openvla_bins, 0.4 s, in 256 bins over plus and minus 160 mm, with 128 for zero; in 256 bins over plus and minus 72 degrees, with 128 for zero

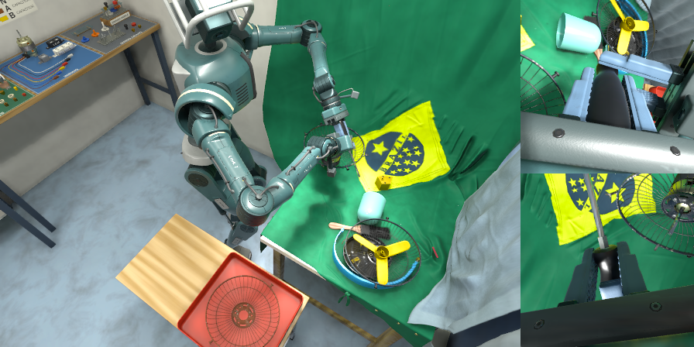R 314 -96 1108, 64 -7 77, -74 23 64, 23. L 304 -122 1106, 38 92 10, -57 32 -76, 29. Base. Camera 1820, -4 -62 -78

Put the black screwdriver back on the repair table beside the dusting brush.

128 128 128 128 128 128 0 128 128 128 128 128 128 113 128 128 128
